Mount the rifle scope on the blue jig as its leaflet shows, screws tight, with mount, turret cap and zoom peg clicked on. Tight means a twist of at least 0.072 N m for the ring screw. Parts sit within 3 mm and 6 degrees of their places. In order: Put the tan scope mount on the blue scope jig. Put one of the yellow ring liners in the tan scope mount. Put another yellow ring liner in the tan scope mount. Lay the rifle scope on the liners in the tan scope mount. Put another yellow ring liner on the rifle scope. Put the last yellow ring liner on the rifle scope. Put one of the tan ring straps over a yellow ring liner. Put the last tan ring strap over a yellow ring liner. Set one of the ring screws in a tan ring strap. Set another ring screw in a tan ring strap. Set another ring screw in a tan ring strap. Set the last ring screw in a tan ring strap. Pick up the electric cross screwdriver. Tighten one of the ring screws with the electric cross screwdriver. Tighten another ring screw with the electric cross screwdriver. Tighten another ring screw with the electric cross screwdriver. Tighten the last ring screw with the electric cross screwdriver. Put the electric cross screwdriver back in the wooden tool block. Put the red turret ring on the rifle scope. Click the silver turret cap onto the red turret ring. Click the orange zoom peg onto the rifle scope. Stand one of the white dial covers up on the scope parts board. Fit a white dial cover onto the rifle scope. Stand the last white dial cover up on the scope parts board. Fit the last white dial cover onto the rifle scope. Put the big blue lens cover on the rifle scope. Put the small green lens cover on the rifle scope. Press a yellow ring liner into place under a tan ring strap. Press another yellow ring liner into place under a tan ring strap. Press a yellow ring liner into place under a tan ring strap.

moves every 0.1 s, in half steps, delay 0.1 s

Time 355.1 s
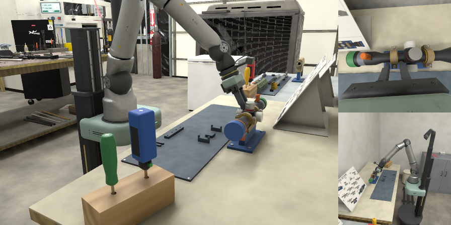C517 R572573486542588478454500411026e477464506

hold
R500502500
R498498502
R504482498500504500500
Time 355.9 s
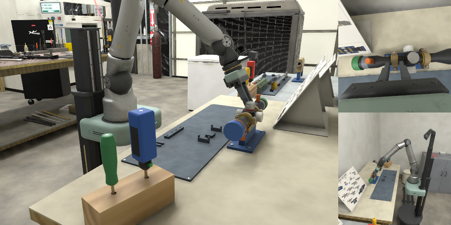C517 R574568485541588476450500414026e477464507

hold
R496490502
R492480503
R489474505
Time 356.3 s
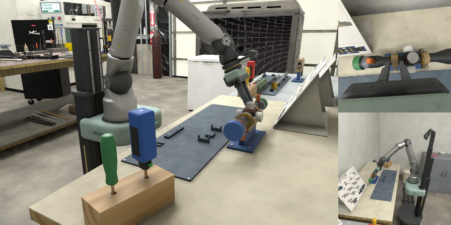C517 R574566485541588476450500414026e476464507

R490472501
R480464494498500496500
R467456489497500494540
R449460483495502491540
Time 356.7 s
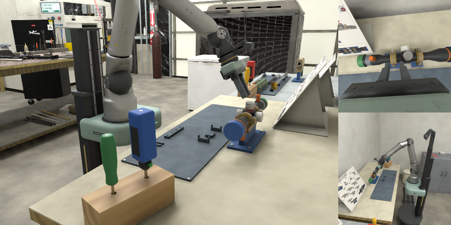C517 R571560485542587476450500414026e470461511

R444468479493500489540
R451478482495500489540
R467488485497500494532
R485496491
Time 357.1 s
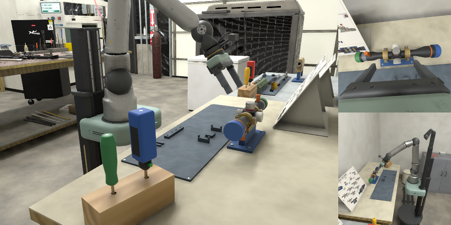C517 R559553481549582471449500414110e459458524

hold
hold
hold
hold
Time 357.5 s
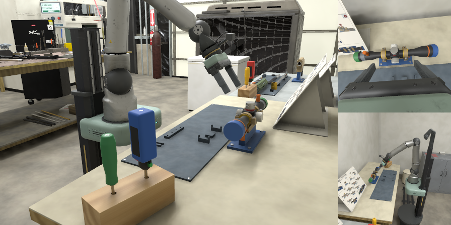C517 R558553480549582471449500414110e457458526

hold
hold
hold
hold
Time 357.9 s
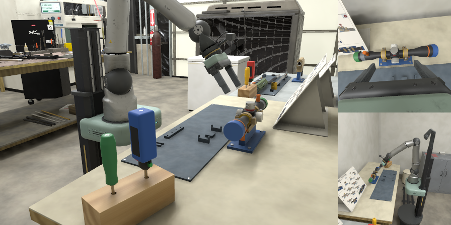C517 R558553480549582471449500414110e457458526

hold
hold
hold
hold
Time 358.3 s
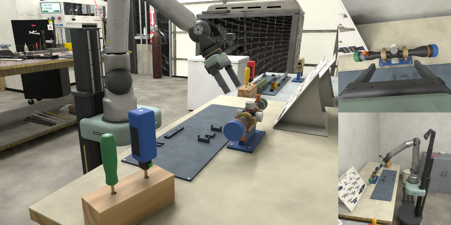C517 R558553480549582471449500414110e457458526

done
